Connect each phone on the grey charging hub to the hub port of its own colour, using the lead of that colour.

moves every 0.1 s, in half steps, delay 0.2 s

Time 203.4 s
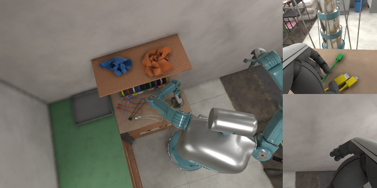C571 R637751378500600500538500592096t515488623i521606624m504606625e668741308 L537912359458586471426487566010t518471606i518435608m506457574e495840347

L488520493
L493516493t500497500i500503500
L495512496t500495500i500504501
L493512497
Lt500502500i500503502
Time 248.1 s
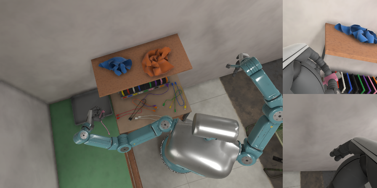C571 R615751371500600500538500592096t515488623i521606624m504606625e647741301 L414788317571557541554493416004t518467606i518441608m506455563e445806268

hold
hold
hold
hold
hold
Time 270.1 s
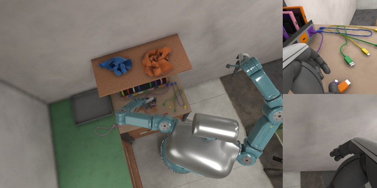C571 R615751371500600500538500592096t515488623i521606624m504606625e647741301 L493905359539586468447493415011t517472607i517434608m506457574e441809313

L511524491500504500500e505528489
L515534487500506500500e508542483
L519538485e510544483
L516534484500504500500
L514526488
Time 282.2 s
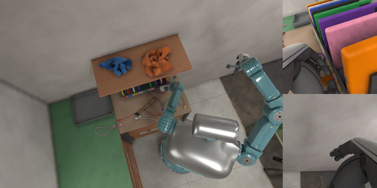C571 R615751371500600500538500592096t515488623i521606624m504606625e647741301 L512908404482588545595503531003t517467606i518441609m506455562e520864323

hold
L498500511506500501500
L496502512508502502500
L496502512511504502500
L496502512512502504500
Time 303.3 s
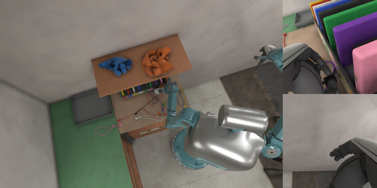C571 R650751382500600500538500592096t515488623i521606624m504606625e681741312 L500908397485590542595501532003t518466606i518440608m506455563e528866312

L498498511500496500500t501491496i502509496
L498500511t502489494i502511494
L498500511t502488493i502513493
L497498509500498500500t503486493i503514492
L497498507t502484491i503516491
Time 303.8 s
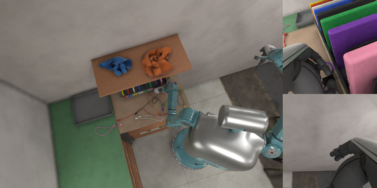C571 R650751382500600500538500592096t515488623i521606624m504606625e681741312 L500908399484590541594501534003t517466606i518440608m506455563e529866315

Lt503482490i504517490
hold
hold
Li504517489
hold
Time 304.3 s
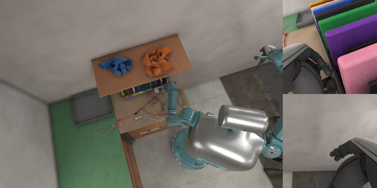C571 R650751382500600500538500592096t515488623i521606624m504606625e681741312 L500907400484590541594501535003t517466607i518441608m506455563e529866316

L499500506498500497500
L498498508496500493500
L498498508493500493500
L498498508
L500498507498500497500
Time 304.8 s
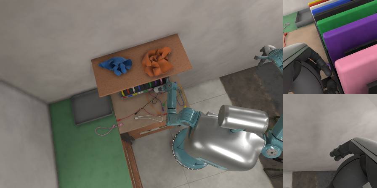C571 R650751382500600500538500592096t515488623i521606624m504606625e681741312 L500907400486591539593499536003t517466607i518441608m506455563e529866317

hold
hold
Lt503486492i503513492
L501500504t501495498i501505498
Lt500501500i499500500
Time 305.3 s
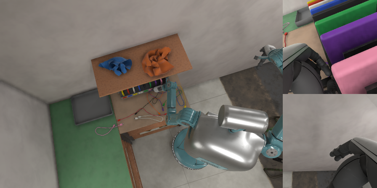C571 R650751382500600500538500592096t515488623i521606624m504606625e681741312 L500907400488592537593498536003t516466607i518441608m506455563e529866319

L501502502t500502500i498499500
L503504491503502501500t500503500i499497500
L507506481504502502500t500504501
L507508474505504504500t500502500i499497499m500501504
L507510474505506504500t501501500m500502507e492500462
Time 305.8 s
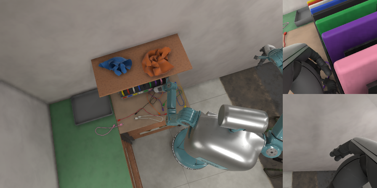C571 R650751382500600500538500592096t515488623i521606624m504606625e681741312 L500908398488592538594498535007t516469606i518438609m506455563e529866316

L508510476505506504500m500501507
L507508478505504504500t501497500i500503500m500500508
Lt501495500i501505500
L501502497
Li501505500
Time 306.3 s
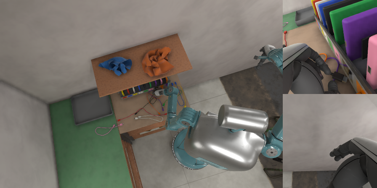C571 R650751382500600500538500592096t515488623i521606624m504606625e681741312 L502910393487590542595500531006t517468607i518438608m507457572e528866308

L498500504i500505500
Lt500499500i500505500
L499500503t500498500i501505500
L499500506t500497500i501504500
L498498508t500497500
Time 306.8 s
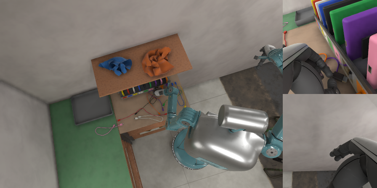C571 R650751382500600500538500592096t515488623i521606624m504606625e681741312 L502910393487590543595500531000t518464607i519446608m507457574e528866308

L497498509t500496500
L497500509500498500500t500496500
L498500508500496500500t500498499
L498498508500496500500t500498498i500503498m500500499
L499498510500496500500m500500497
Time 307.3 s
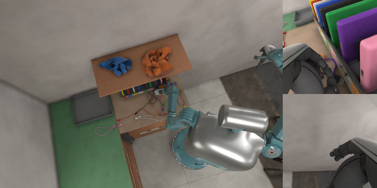C571 R650751382500600500538500592096t515488623i521606624m504606625e681741312 L501910396486590542595500532000t518460607i520448608m507456574e528866310

L498498508500496500500
L498498508500496500500m500500497
L498498508m500500497
L499498506500498500500
hold
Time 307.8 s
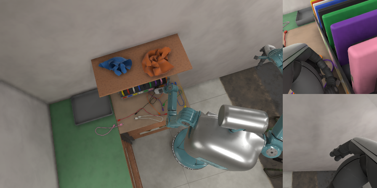C571 R650751382500600500538500592096t515488623i521606624m504606625e681741312 L501909398485589542594499535000t518460606i519449608m507456571e529866313

hold
Lm500500499
Lt500499499
L501502494500504500500t500500499i500500499
L502502489500508500500t500504500i499494500m500500502
L503504483500510500500t500508501i499488501m499500505
L503504483t500510502i498487501m499500505
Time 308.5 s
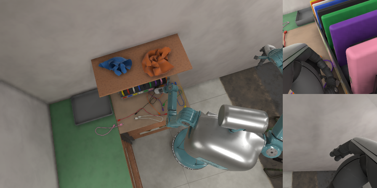C571 R650751382500600500538500592096t515488623i521606624m504606625e681741312 L501909398485590542594499534000t518461606i519449607m507456568e529866314

L503500483m500501503
L504490488t500503500m500500502
L503482483500502500500
L501474480500506500500t500500499
L493476478500520500500t500498499e466488460
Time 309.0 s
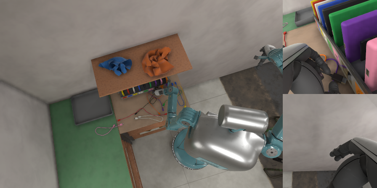C571 R650751382500600500538500592096t515488623i521606624m504606625e681741312 L502908394487589543595499531009t517471607i517435608m506457574e528866308

L481484482498540501500t500496498i500503498m500500499e439476445
L472494483497554499500t500498500i500502500m500500501e421460433
L467498483497562499500t500499499i500502499m500499500e413446431
L467498483498566501500t501496498i501504498m500500498e408432434
L467498483498568501500t501492497i502508496m500500497
